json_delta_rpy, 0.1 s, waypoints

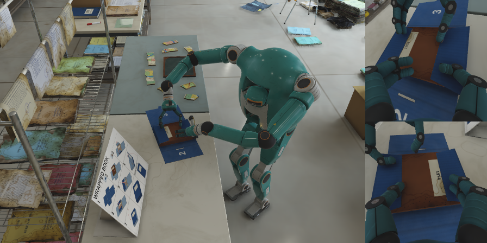R 495 -283 51, 36 65 -66, 90 -43 7, 93, tips 0 -54 146, 12 54 147, -12 57 146. L 483 -194 46, 10 -78 -62, -96 8 -26, 46, tips 0 32 130, 12 -31 130, -12 -31 131. Base. Camera 1323 889 1277, -47 -60 -64, -79 62 -1

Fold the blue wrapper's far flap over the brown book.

{"right": {"position": {"x": 0.3, "y": -0.3, "z": -1.2}, "rotation": {"roll": -0.9, "pitch": -0.3, "yaw": -0.2}, "thumb": {"thumb_x": 0.0, "thumb_y": -0.7, "thumb_z": -0.1}, "index": {"index_x": 0.0, "index_y": 0.6, "index_z": 0.1}, "middle": {"middle_x": 0.0, "middle_y": -2.4, "middle_z": 0.3}}, "left": {"position": {"x": -0.3, "y": -1.4, "z": -6.3}, "rotation": {"roll": 0.4, "pitch": -1.3, "yaw": -0.1}, "grip": 0.38, "thumb": {"thumb_x": 0.0, "thumb_y": 2.3, "thumb_z": 1.0}, "index": {"index_x": 0.0, "index_y": -0.3, "index_z": 0.1}, "middle": {"middle_x": 0.0, "middle_y": -0.3, "middle_z": 0.1}}, "base": {"forward": 0.0, "left": -0.1, "turn_left": 0.0}}
